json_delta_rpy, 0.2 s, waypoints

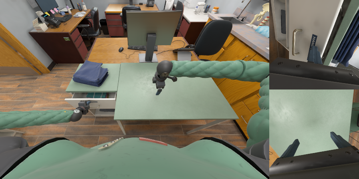R 540 -164 973, 14 0 -99, -99 -1 -14, 108. L 525 436 745, 81 0 -58, 58 0 81, 0. Base. Head 0 54. Camera 131 2 1515, 58 0 -82, 0 -100 0

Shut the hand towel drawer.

{"right": {"position": {"x": 0.1, "y": 0.0, "z": -0.2}, "rotation": {"roll": 0.1, "pitch": 0.0, "yaw": 0.0}}, "left": {"position": {"x": 28.9, "y": 0.7, "z": 2.0}, "rotation": {"roll": 0.1, "pitch": -0.9, "yaw": 0.0}}, "base": {"forward": 0.0, "left": 0.1, "turn_left": 0.0}}
